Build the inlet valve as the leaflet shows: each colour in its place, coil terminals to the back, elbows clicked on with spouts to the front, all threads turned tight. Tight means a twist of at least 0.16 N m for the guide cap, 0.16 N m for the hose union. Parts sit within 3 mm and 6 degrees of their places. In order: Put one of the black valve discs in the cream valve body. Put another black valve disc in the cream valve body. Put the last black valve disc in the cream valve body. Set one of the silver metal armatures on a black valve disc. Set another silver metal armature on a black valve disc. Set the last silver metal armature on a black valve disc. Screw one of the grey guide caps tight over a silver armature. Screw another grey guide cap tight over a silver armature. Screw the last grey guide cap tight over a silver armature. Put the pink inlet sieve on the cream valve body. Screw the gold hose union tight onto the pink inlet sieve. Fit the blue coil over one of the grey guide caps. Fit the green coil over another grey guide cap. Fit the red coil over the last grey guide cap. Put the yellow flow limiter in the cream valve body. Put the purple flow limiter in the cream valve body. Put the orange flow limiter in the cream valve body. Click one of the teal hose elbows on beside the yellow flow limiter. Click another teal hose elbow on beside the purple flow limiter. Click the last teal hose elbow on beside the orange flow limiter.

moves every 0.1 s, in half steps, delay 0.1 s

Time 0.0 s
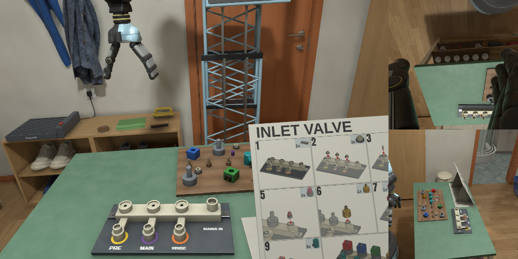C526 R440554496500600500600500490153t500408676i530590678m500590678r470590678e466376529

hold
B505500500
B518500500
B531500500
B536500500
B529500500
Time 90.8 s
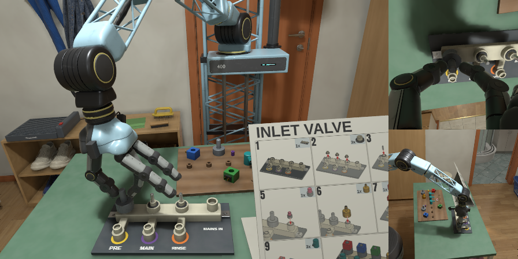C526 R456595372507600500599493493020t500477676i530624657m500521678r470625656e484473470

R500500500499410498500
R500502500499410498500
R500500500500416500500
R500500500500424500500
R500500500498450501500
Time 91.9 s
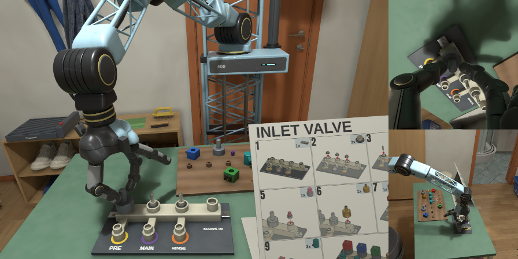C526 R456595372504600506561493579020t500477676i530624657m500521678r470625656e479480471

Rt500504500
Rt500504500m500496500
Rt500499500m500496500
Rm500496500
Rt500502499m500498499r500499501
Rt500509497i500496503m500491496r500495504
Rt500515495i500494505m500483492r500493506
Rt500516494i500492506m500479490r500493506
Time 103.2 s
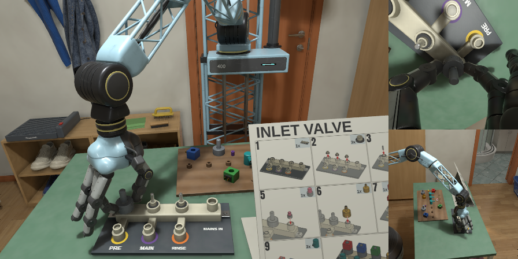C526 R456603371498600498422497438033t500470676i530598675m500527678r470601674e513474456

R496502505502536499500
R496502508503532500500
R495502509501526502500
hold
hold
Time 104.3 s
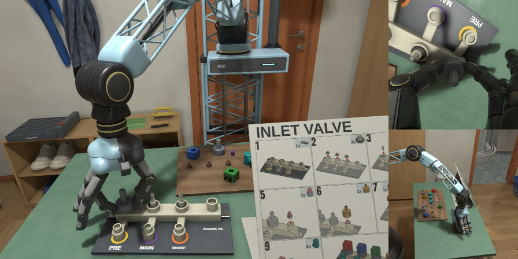C526 R456603371497600498408497462035t500471676i530598675m500529678r470602674e516476454

Rt500500499m500500499
Rt500496500i500505497m500504500r500506497
Rt500492500i500514491m500507500r500509495
Rt500492500i500516490r500513491
Ri500516489m500503500r500516488
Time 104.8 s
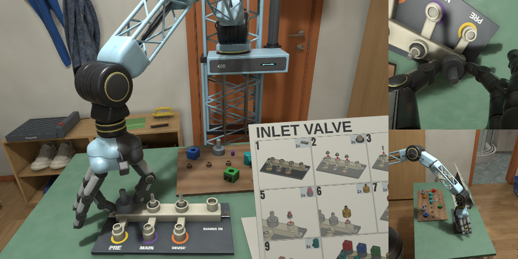C526 R455603372497600499407497462042t500467675i530603672m500532678r470604673e516476454

R503486500t500498500i500514490r500511492
R501460502t500501500i500510492r500510492
R506434508500490500500r500506495
R521420524500468500500r500505496
R540422545500448500500r500505496
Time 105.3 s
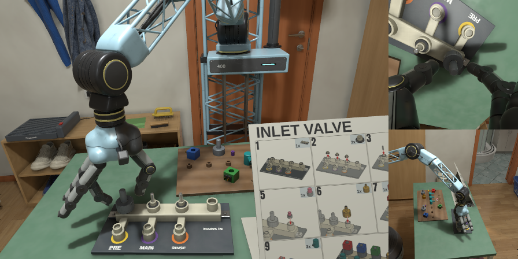C526 R456595372497600498409497459050t500462675i530623658m500535678r470616664e517470457

R557438564500436500500i500501499
R567460577500434500500r500505495
R571478582501438502500r500504496
R572488583501444502500r500504496
R575494584502448499500r500503497
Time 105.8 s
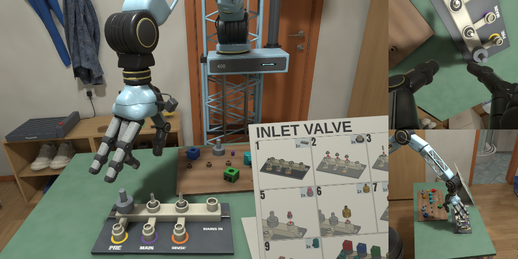C526 R471581389497600496444495417050t500463675i530624657m500535678r470620661e522444472

R573500585502450499500
R573504585500450500500
R575508584502450499500r500503497
R574510582502450499500r500503497
R571514582502450499500r500503497
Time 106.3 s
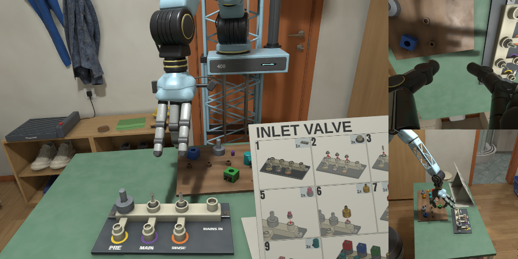C526 R491581412499600494490494401050t500463675i530624657m500535678r470618663e525427488

R572516583502448499500r500503497
R571520582500444500500r500504496
R570524580499436498500
R564526572500432497500r500506495
R550528558502432499500
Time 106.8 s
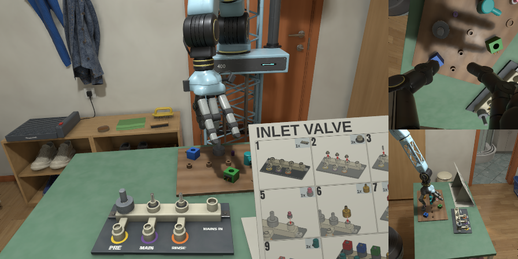C526 R511586434502600494542493409050t500463675i530624657m500535678r470615665e525419500

R534522537502446499500
R515512516500474497500r500505496
Rr500505496
Rr500505496
Rr500504496
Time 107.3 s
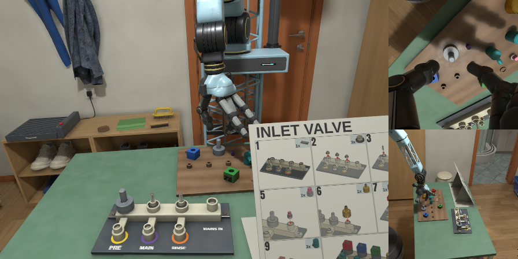C526 R518591443506600495573493432050t500463675i530624657m500535678r470620661e521419502

R500504500t500502500m500498500r500503497
R497516500t500506500m500494500
R496526498t500509500m500491500
R499534498t500503500m500498500
R500534500t500504500i500498502m500494499r500498502
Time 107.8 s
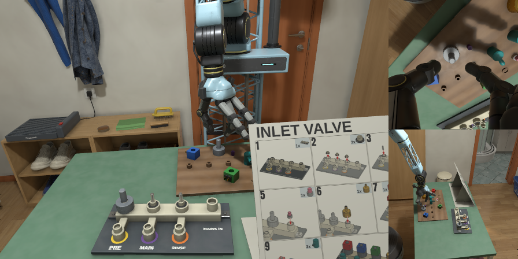C526 R518594443506600496572493431040t500467675i530624657m500531678r470624657e520421499

R500530500t500500501i500500499m500500501r500501500
R500524500t500503500i500500499m500496500
R500518500t500504500i500501499m500496500
R501512502t500505499i500500501m500493498r500499501
Rt500501500i500501500m500500501r500500499
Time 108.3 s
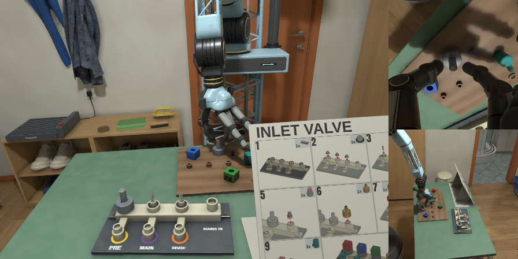C526 R518601443506600496572493431032t500471676i530624657m500526678r470624657e518426493

R500500500m500501500
Rt500506499i500498502m500492498r500499501
Rt500500501i500499500m500499500r500503497
Rt500503501m500497501
Rt500504501m500499502
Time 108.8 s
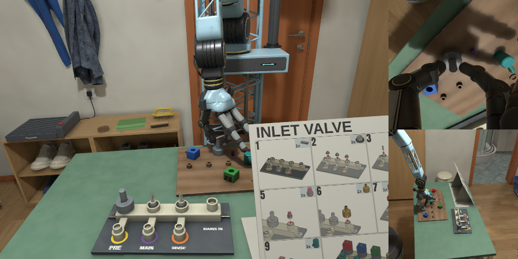C526 R518602443506600495572493431021t500475675i530623658m500520677r470621660e518426493

Rt500505500m500496501
Rt500506500m500495500
Rt500506500m500494500
Rt500506500i500506495m500494500
Rt500502499m500497499
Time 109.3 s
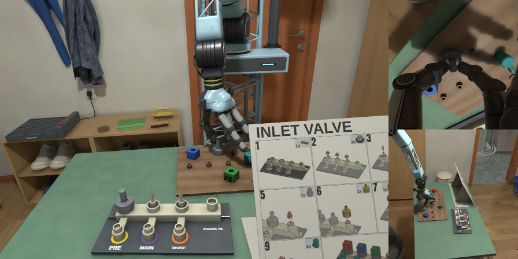C526 R518602443506600495572493431013t500480676i530619662m500517678r470620661e518426493

Rt500507497i500503498m500488495r500502498
Rt500513494i500496503m500480490r500498502
Rt500515493i500491507m500477489r500494504
R498492497500494500500r500493505
R492480486500484500500t500515494i500492506m500477490r500493505
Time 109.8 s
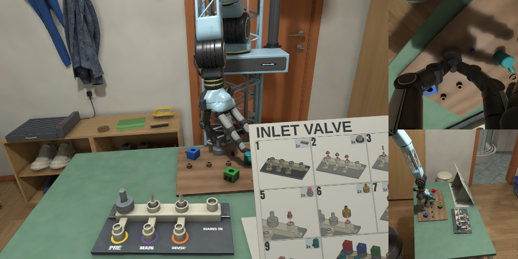C526 R518602443506600495572493431009t500482676i530619662m500515678r470617664e518426493

R480470468500468500500i500492505r500492505
R463468445500450500500i500492505m500477489r500492505e469506509
R451470427500440500500i500492505r500492505e456516502
R446472418500442500500i500492505r500492505
R444472414500446500500i500492505
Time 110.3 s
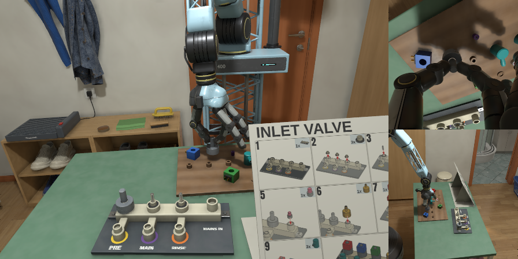C526 R511595432507600498592493461009t500483675i530607670m500515678r470605671e511427495

R445474413500450500500i500493504
R445476413498454501500
R444478414497456500500
R445478413497456500500
R445480413498456501500
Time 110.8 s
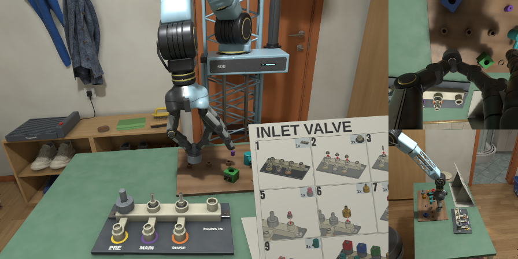C526 R496588409507600501599492507009t500483675i530598675m500515678r470599675e497437490

R445482413498454501500
R445482413498452501500
R445484413498450501500
R447488415498444501500
R453492423498438501500
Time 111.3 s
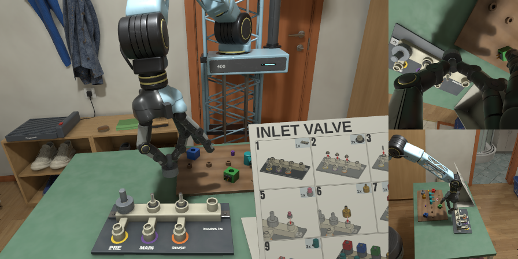C526 R481583385507600504586492550009t500483675i530598675m500515678r470599675e487454481

R461500437498438501500
R475504458498450501500
R490504480498474501500
hold
hold
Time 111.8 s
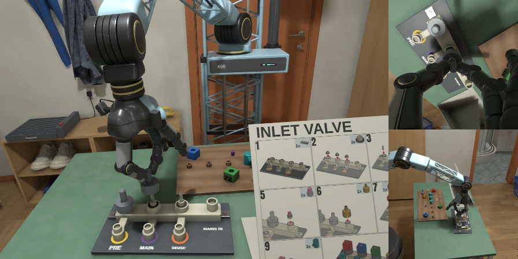C526 R472582371504600507555492583009t500483675i530598675m500515678r470599675e484470473

hold
R502510499
R503518500
R503528500
R500532500
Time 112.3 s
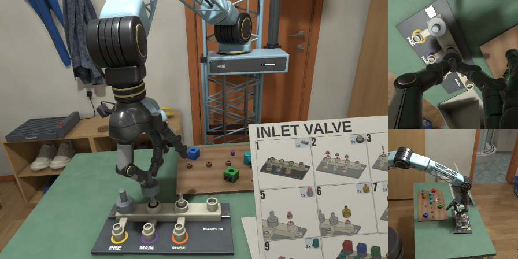C526 R472584371504600506555492583009t500483675i530598675m500515678r470599675e484470472

R500536500
R500534500
R500530500
R498522501
R498510501
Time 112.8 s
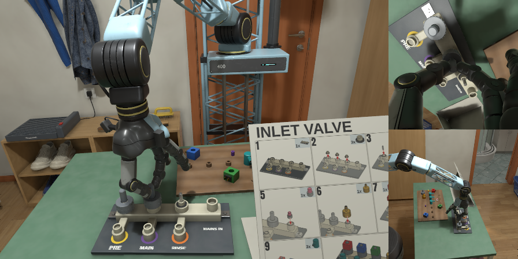C526 R473593371504600506555492583009t500483675i530598675m500515678r470599675e483475470

hold
hold
R500502500500530500500
R501502502500562500500
R501502502500580500500
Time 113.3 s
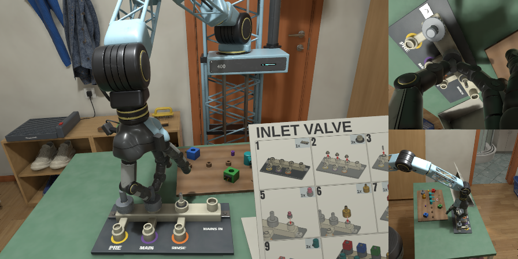C526 R473594371505600506562493578009t500483675i530598675m500515678r470599675e483475470

R500502503500588500500
R500502503500592500500
R501502502500592500500
R501502502500592500500
R501502502502592499500
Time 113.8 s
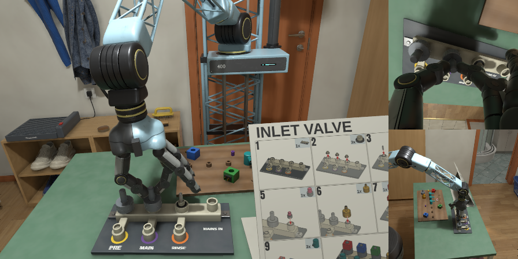C526 R472594371507600501599493509009t500483675i530598675m500514677r470599675e488469470

R501502502502592499500
R501502502500592500500
R502502503500592500500
R503502500500590500500
R503502500500590500500
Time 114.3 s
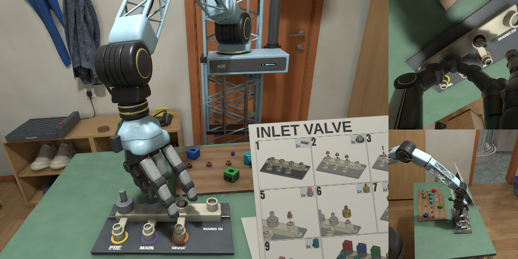C526 R472595371505600495571493430009t500483675i530598675m500515677r470599675e496463469

R504502502500592500500
R503502500500592500500
R503502500502592499500
R504502499502592499500
R504502499500590500500
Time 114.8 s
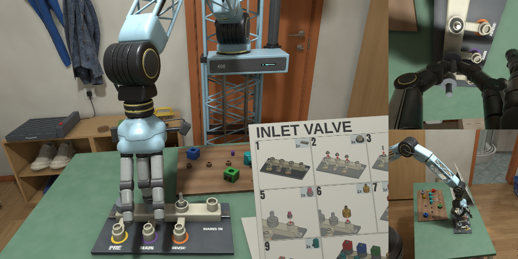C526 R472595371500600493493493400009t500483675i530598675m500515678r470599675e509460465

R504502499501590502500
R504502499503592500500
R504502499502592499500
R504502499500592500500
R504502499501590502500
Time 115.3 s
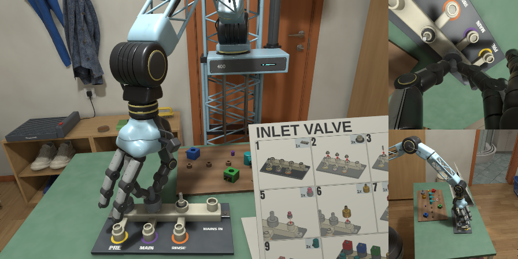C526 R472595371495600496420494441009t500483675i530598675m500515678r470599675e522462460

R504502499501590502500
R503504498500592500500
R503502498502592499500
R503502498502590499500
R503504498500590500500
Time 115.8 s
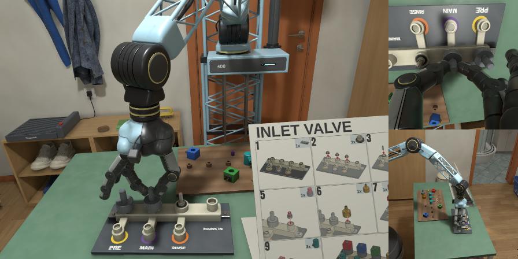C526 R472594371494600502403493523009t500483675i530598675m500515678r470599675e532468454

R502502499500592500500
R502502499502592499500
R502504499502592499500
R502504499502590499500
R502502499502590499500
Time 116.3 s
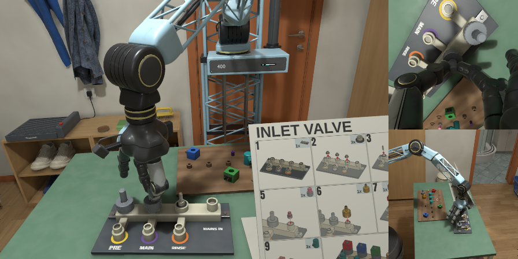C526 R472595371497600506454493589009t500483675i530598675m500515678r470599675e537475450

R502504499502584499500e514526489
R503502500500574500500
R503502500500548500500
hold
hold
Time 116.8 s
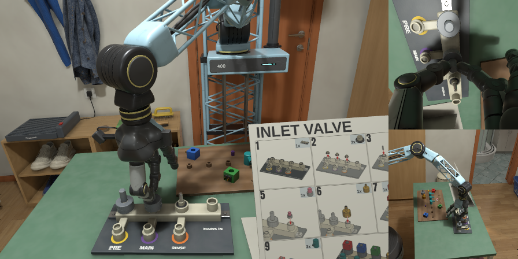C526 R472595371502600507522493597009t500483675i530598675m500515677r470599675e540480448

Rt500512495i500499500m500480491
Rt500505498m500491497
Rt500499500i500501500m500500501
Ri500501500m500501500
hold
Rt500499500m500501499
R500502500500500500500t500498500m500502500
